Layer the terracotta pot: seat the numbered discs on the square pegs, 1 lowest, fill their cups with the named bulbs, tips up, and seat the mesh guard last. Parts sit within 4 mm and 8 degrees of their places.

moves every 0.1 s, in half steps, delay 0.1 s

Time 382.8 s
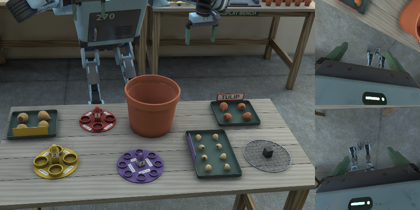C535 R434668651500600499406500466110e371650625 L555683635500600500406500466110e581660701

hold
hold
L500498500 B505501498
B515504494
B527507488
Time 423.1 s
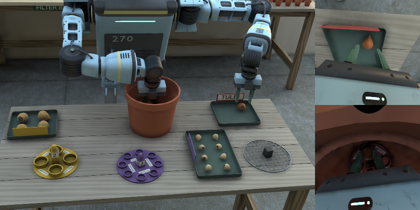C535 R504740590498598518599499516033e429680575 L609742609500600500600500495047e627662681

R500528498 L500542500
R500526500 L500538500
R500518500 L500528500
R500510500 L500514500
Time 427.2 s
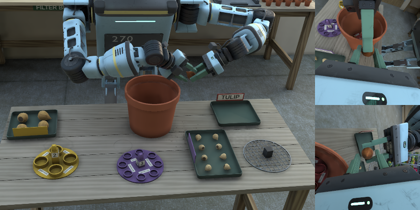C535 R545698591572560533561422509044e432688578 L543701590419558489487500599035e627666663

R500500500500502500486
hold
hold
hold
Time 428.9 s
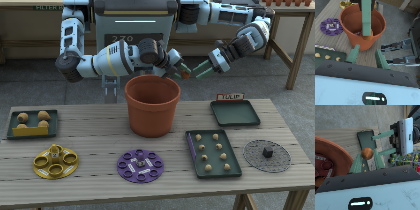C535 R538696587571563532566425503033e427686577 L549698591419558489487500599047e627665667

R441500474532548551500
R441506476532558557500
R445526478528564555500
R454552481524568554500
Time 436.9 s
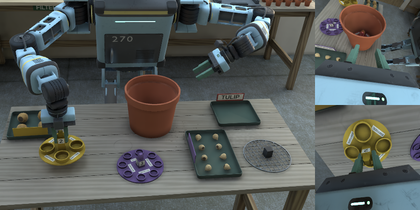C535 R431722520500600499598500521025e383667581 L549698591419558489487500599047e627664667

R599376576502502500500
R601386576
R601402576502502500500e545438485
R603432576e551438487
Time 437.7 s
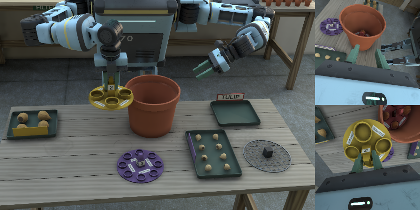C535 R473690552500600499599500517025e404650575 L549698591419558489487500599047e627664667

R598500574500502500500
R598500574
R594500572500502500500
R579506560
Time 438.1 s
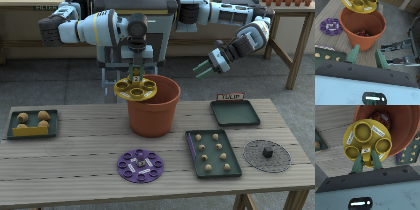C535 R492690567500600499599500516025e417649573 L549698591419558489487500599047e627664667

R559514546502502500500
R533516527
R513514511
R504508502
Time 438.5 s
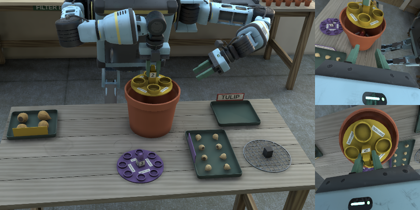C535 R505693577499600500599501515025e430649574 L549698591419558489487500599047e627664667

hold
hold
hold
R500502498
R500508498
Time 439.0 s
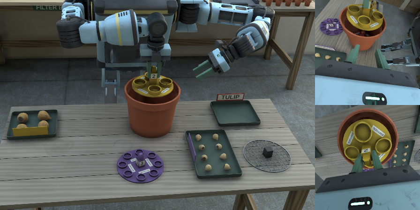C535 R506694577500600500599500515025e430650574 L549698591419558489487500599047e627664667

R500528496
R499550494500498500500
R500574496
R502588498
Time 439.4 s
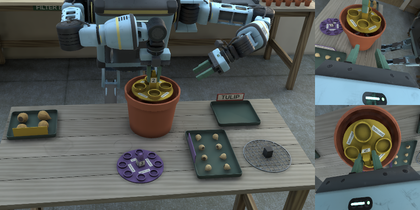C535 R506702576500600500599500516025e430656573 L549698591419558489487500599047e627664667

R500582498498500500500
R500566500
R500548500
R500534500
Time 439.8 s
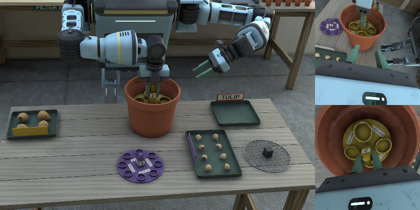C535 R506719576500600500599500516025e430664573 L549698591419558489487500599047e627664667

R500526500
R500526500
R500522500
R500516500
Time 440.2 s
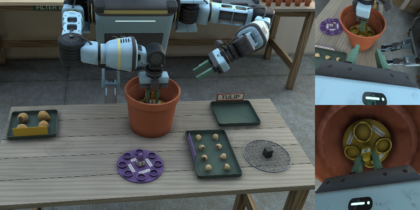C535 R506724576500600500599500516025e430666573 L549698591419558489487500599047e627664667

R500508500
hold
hold
R500504500500500500515
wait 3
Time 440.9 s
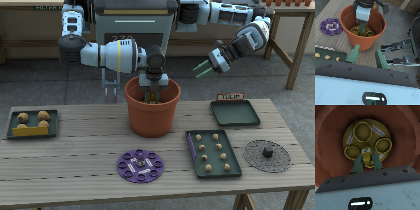C535 R506726576500600500599500516025e429667573 L549698591419558489487500599047e627664667

hold
hold
hold
hold
R500496500
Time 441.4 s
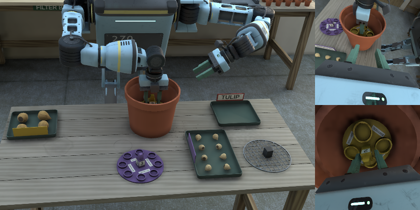C535 R506726576500600500599500516040e429667573 L549698591419558489487500599047e627664667

R500488500
R498466500e498474498
R498436500
R488410497
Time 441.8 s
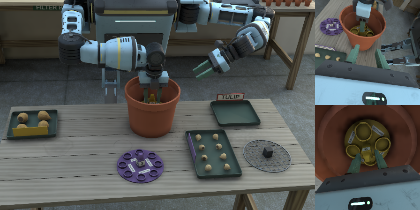C535 R506719576500600500599500516040e429662573 L549698591419558489487500599047e627664667

R467394495500502500500
R437400491500504500500
R408424488502504500500
R388454484502504500500
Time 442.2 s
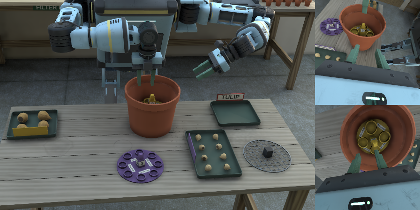C535 R493698574500600500599500514040e416652573 L549698591419558489487500599047e627664667

R379480483500504500500
R377494481500506502500
R377500481502506502500
R377502483502506500513e384504543
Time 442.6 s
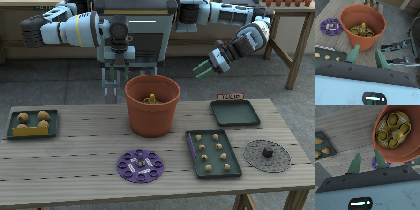C535 R470695571500600500599500510040e397652576 L549698591419558489487500599047e627664667

R377504483500506500500
R377516483500506502500
R377538483500504502500
R379568481500504502500
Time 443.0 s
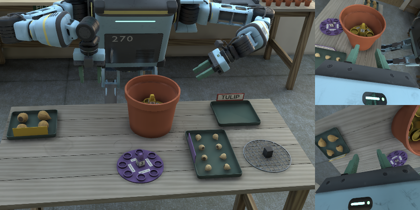C535 R443698567500600500600500506053e373655587 L549698591419558489487500599047e627665667

R377596481500506500500
R379614483500506500500
R380620485500506502500e436528579
R388612484
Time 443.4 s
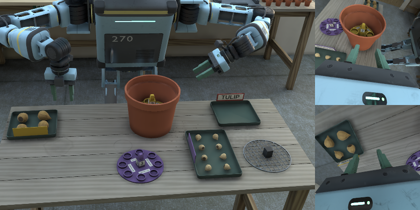C535 R413723563500600501600500501053e351665608 L549698591419558489487500599047e627665667

R404594486498504500500
R431568491498504500500
R463538496
R486514498
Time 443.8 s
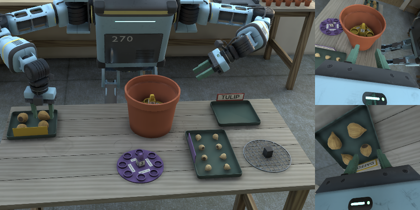C535 R398739561500600500600500499053e346669616 L549698591419558489487500599047e627665667

hold
R500500498
hold
hold
R502504500 L492494499498502500500
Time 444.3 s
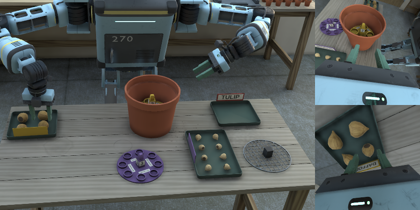C535 R397739561500600500600500499053e346669616 L549698591419558489487500599047e627665667

R502510500 L479486496492506499500
R502522500 L453474489479516496500
R502536500 L424468482469526493503
R502542498 L401478476459534492500
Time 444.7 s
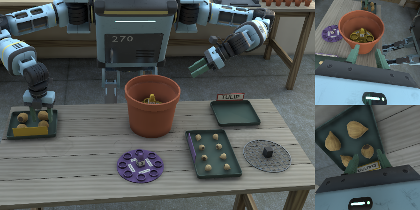C535 R398742561500600500600500499053e346669615 L541694590419558490495511599047e627665663

R500540498500498500500 L385488474453538493500
R500528500 L380496473451540493500e462512387
R500514500 L380498473451540493500
L380500473449542493500
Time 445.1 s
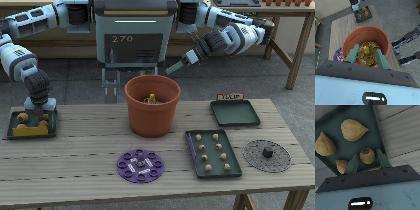C535 R398750560500600500600500500053e348672614 L513692583420560493528548583050e618669634

R500502500500500500485 L382502472451542495500
L382500472451540495500
L382500472451540495500e414500407
L382500472451540495500e404498414
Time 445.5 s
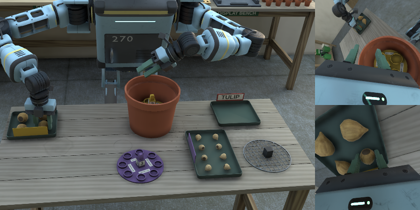C535 R398750560500600500600500500041e348672614 L490692578420560496550569553050e605671617

L388502472453538497500e406500428
L409502477462532498500
R500498500 L438502482472522499500
R500492500 L467500489484512500500
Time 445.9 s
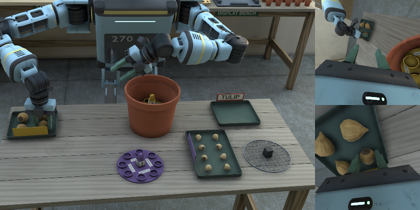C535 R398750560500600500600500500041e348672614 L466692573421561498561579511050e583671599

R504478502500498498500 L487500495
R519450504501486492500
R537422506500470484500
R561398510499450472500
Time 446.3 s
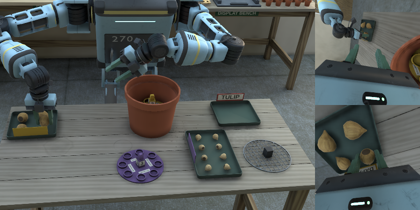C535 R402740561506600500599494512041e346670615 L465692572421561498561579509050e581671598

R582382515496436462500e496468502
R592378516489428457500
R596380518483426456500
R598394518479426454500
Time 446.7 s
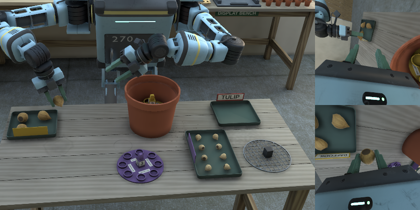C535 R418717564531595503580473554041e346665616 L465692572421561498561579509050e581671598

R598416518473428453500
R596446516467432451500
R596474516462436450500
R594494516459442452500
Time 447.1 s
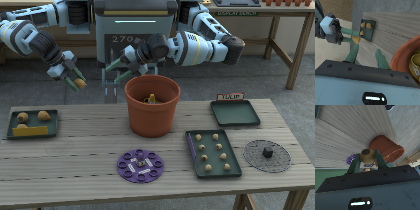C535 R439701568559580507529470591041e347665613 L465692572421561498561579509050e581671598

R586500515457450454500
R568502511464462464500e509522489
R545502507473476475500
R525502503484488486500
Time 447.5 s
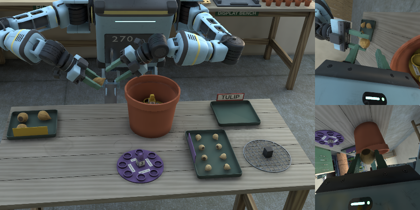C535 R456700571577562510490495599041e350670610 L465692572421561498561579509050e581671598

R508502501
R502500500
hold
hold
hold
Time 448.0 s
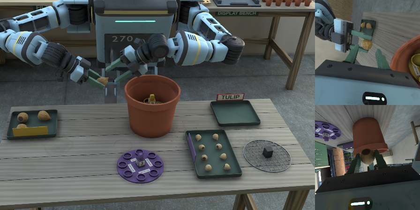C535 R458701571580559510487500599041e351672609 L465692572421561498561579509050e581671598

L496504500498502502500
L492508499498502504500
L481518496501502506500
L469524493501502506500
L463528494498500504500
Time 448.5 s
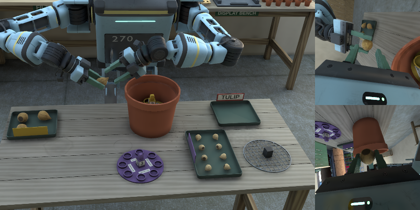C535 R458701571580560510487500599041e351672609 L462695572419558500558581508050e578675598

L465526494498500502500
L475518497
L488508499
L496502498
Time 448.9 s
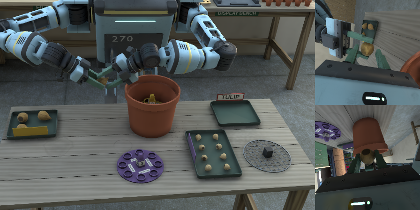C535 R458701571580560510487500599041e351672609 L455699571418557499557582507050e574677596

L500502498500500500487
L500500500
hold
hold
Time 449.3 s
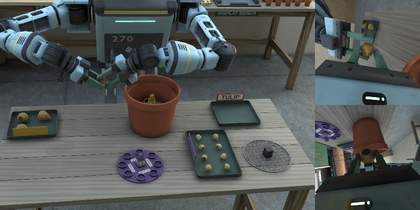C535 R458701571580560510487500599041e351672609 L455700571418557499557582507039e573677596

R500500500500498500512
L500500500500500500497
R500500500500500500500
R500500500
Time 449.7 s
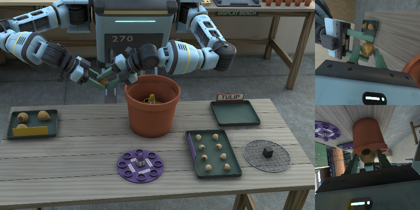C535 R458701571580560511487500599053e351672609 L455700571418557499557582507039e573677596

R498498500
R490492499 L508496501
R476486499 L519492504
R450480499500500504500 L539490512502500496500
R424480502501502510500 L561490522503500490500
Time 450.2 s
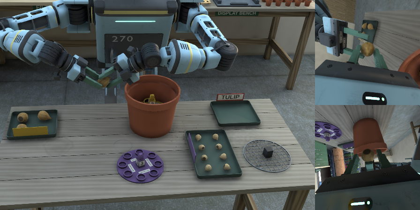C535 R452698571579561511487500599053e348670613 L460698572419558499558581507039e577676597

R402498506503506524500 L578494530503500474500
R390526510504510540500 L586500537507500457500
R383564512506512554500 L591504539510498443500e523414506
R379596515505516562500 L593512538509498435500e506410501
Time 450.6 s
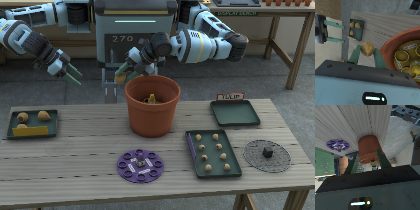C535 R429704573560579508494495600053e342665624 L478698579439579502579561511039e586663600

R377614513503520566500 L593536540511500430500
R377620513501520566500 L591562539511498430500
R385616512498518561500 L582586534508498439500
R401602511498516553500 L567596527507498451500
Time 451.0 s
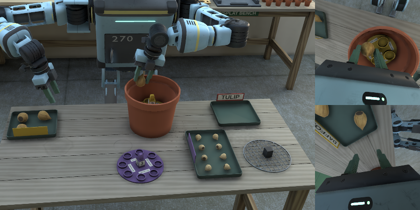C535 R403728576519598502512496599053e340666630 L498710587483598507598516515039e583654599

R431570509498512538500 L542582518505500467500
R462540504496506523500 L521556508502500484500
R484518502499502510500 L508528503
R496506500 L502508502500500498500
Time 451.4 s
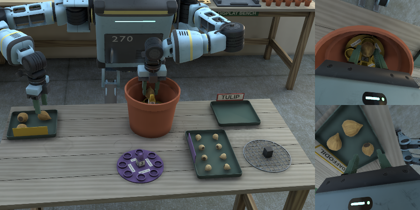C535 R393738577501600500518500598053e340667631 L504723589498600509599500516039e581657598

hold
L498500500
hold
hold
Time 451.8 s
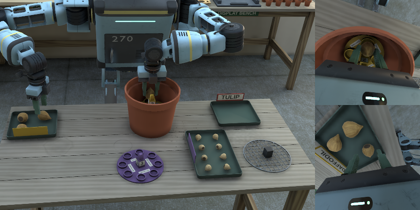C535 R392739577500600500518500598053e340667630 L504723590499600509599500516039e580657597

R500504500 L500502500500500502500
R502510502 L500506500498500504500
R502524504 L502516498499500506500
R502536504 L502524498499500506500e511510505
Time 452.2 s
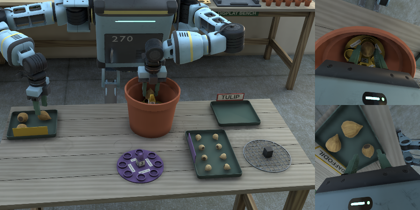C535 R393741577500600500518500598053e340668630 L504725589496600508599503515039e582659598

R502542502 L500528500
R500540500 L500526500
R500528500498500500500 L500520500
R500514500 L500512500
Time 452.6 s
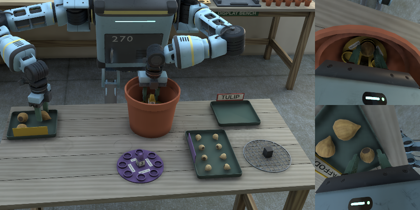C535 R393749577500600500518500598053e341670628 L504730589495600508599504516039e582661598

hold
R500502500500500500486 L500500500500500502506
hold
L500500500500500500500
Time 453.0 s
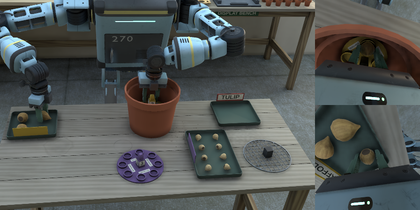C535 R393750577500600500518500598041e341671628 L504731589494600508599505515045e582662598

hold
R500498500 L500498500
R500492500500500500497 L500492500
R506480499500500498500 L500480500
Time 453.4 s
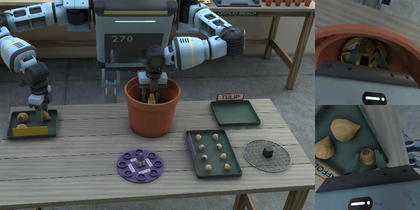C535 R393750577500600500518500598041e341671628 L504731589494600508599505515045e582662598

R524450497501496490500 L500452500
R546420495502494480500 L498422500498504502500
R578398492505490467500e503480488 L487398493497518506500
R605384489504486457500 L475386489493534511500
